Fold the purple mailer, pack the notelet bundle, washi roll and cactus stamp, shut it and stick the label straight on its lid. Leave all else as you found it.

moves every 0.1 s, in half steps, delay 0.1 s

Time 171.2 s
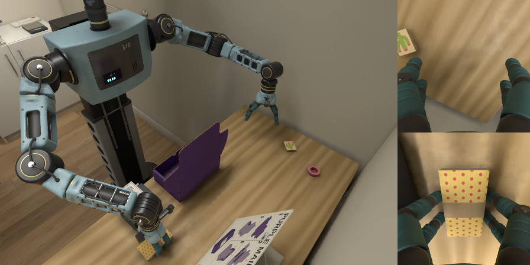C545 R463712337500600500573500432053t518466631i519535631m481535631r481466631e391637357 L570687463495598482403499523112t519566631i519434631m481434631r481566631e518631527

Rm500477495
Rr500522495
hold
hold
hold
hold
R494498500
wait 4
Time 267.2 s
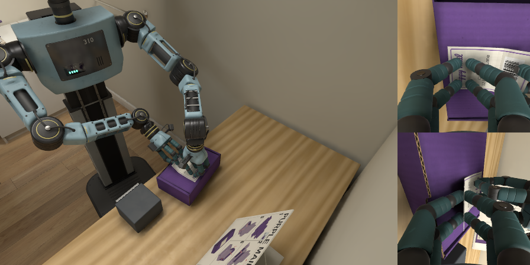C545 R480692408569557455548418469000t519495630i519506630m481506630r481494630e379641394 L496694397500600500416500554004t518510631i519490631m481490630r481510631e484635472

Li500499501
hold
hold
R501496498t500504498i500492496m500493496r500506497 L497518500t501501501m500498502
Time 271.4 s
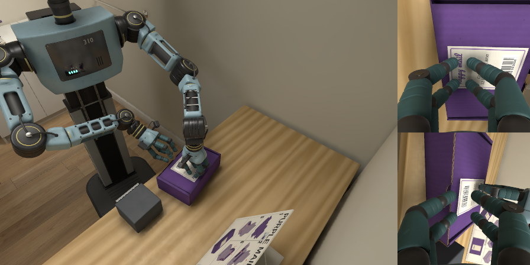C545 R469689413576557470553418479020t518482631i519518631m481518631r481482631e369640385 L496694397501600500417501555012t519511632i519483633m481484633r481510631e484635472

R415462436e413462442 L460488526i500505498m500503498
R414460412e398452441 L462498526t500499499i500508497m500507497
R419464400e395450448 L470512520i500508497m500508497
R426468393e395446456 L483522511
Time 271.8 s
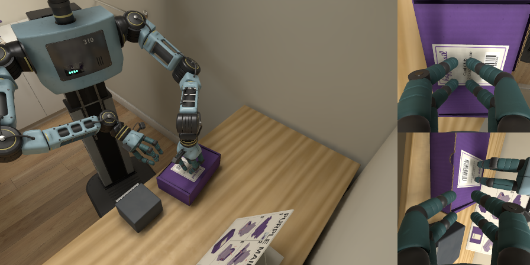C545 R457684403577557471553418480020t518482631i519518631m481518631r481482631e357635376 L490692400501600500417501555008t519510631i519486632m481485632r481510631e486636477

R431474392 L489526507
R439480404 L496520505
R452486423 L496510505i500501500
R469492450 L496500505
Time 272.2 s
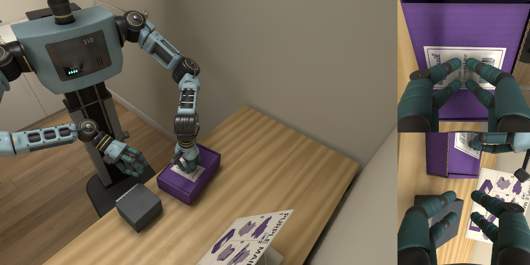C545 R446680387577557471553418479020t518482631i519518631m481518631r481482631e340626370 L489695401501600499416501555005t519510631i519489631m481489631r481510631e486637478

R485496474 L493490505
L487484510
L479480516
L468484523
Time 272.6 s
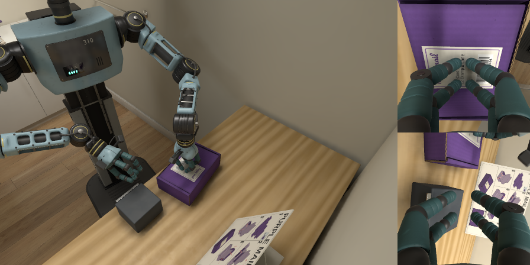C545 R443679382577557471553418479020t518482631i519518631m481518631r481482631e334624370 L488693402501600500417501555004t519510631i519489631m481489631r481510631e486637478

L462490526
L467504524
L475514518
L484524513
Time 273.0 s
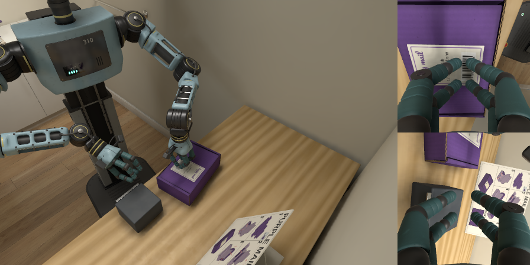C545 R443679382577557470553418479020t518482631i519518631m481518631r481482631e334624370 L482692405501600500416501555004t519510631i519490631m481489631r481510631e487638482

L491526508
hold
L497508503
L497498503
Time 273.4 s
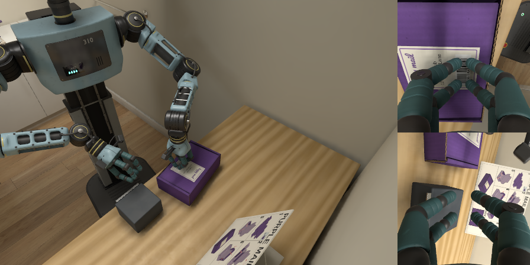C545 R443679382577557470553418479020t518482631i519518631m481518631r481482631e334624370 L481695406501600500416501555004t519510631i519490631m481490631r481510631e487640483

L497486503t500508500i500491500m500492500r500508500
L500462506t500513500i500484500m500485500r500513500
L508436515i500486500r500511500
L525416539i500493500m500493500
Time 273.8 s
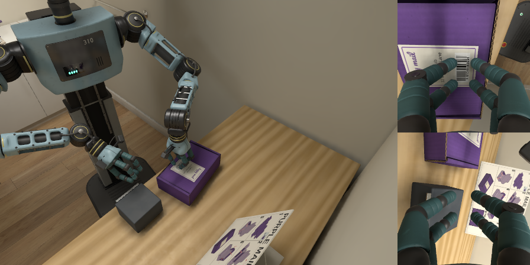C545 R443679382577557470553418479020t518482631i519518631m481518631r481482631e334624370 L481692407501600500417501555023t519519631i519480631m481480631r481519631e487639483

L542412564i500499500
L560424581m500501500e542464572
L570442591502500501500e538464582
L578460597e532464590
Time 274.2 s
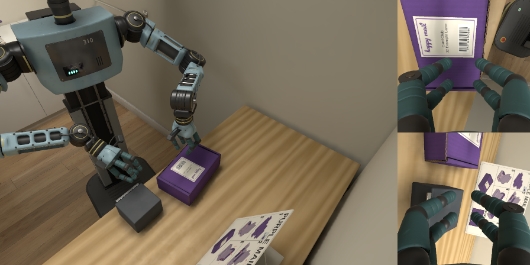C545 R443679382577557470553418479020t518482631i519518631m481518631r481482631e334624370 L488679416501600499417501555031t519523631i519476631m481477631r481523631e492635491

L582470598e525466592
L577482591e519468584
L566488577
L543494552
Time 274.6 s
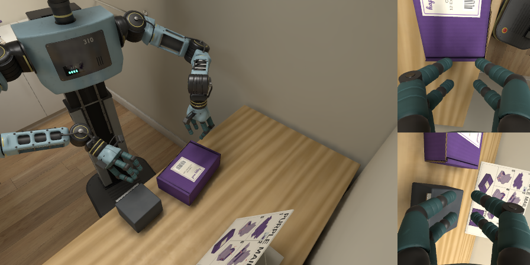C545 R443679382577557470553418479020t518482631i519518631m481518631r481482631e334624370 L501674431500600499416500555030t519523631i519477631m481477631r481523631e497629506

hold
hold
hold
hold
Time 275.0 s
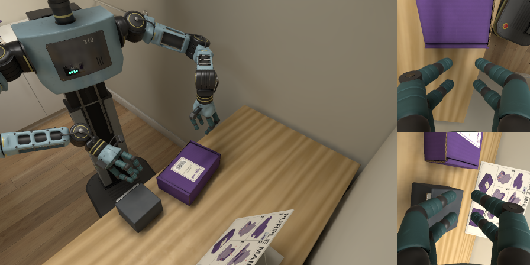C545 R443679382577557470553418479020t518482631i519518631m481518631r481482631e334624370 L505674436500600500416500555030t519523631i519477631m481477631r481523631e498627511

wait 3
R496496502
R495496503
hold
R496496502
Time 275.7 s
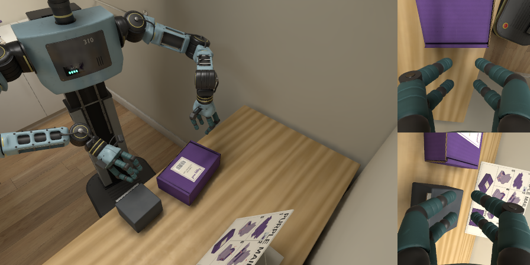C545 R443679382577557470553418479020t518482631i519518631m481518631r481482631e334624370 L505674436500600500416500555030t519523631i519477631m481477631r481523631e498627511

R497498500
hold
hold
hold
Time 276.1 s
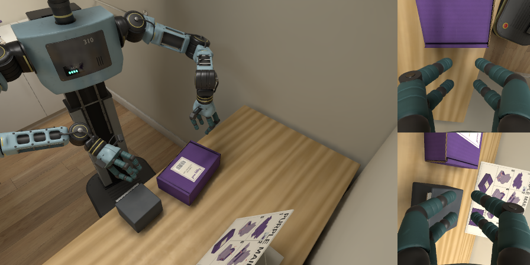C545 R443679382577557470553418479020t518482631i519518631m481518631r481482631e333624370 L505674436500600500416500555030t519523631i519477631m481477631r481523631e498627511

hold
hold
hold
hold
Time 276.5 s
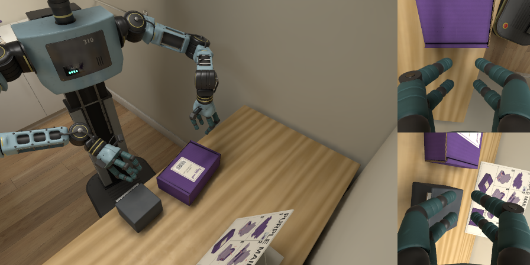C545 R443679382577557470553418479020t518482631i519518631m481518631r481482631e333624370 L505674436500600500416500555030t519523631i519477631m481477631r481523631e498627511

done
